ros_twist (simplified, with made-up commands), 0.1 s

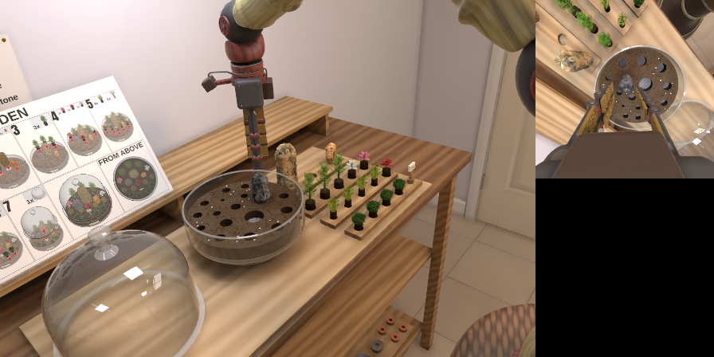R 609 -333 208, 0 0 -100, -40 92 0, 45. Camera 223 422 644, 38 -77 -51, -92 -39 -9

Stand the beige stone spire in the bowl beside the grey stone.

twist: {linear: {x: -0.006, y: -0.190, z: 0.032}, angular: {x: -0.02, y: -0.03, z: 0.00}}
gripper: {position: 0.066}
